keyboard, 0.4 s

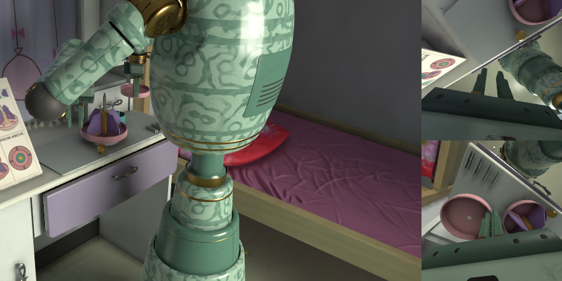R -211 606 1603, 0 100 0, 16 1 -99, 2. L -344 594 1272, 1 100 0, 99 -1 16, 22. Base. Camera 752, 5 43 90, 99 -11 0

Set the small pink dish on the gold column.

R> a33 r43 s70 x2
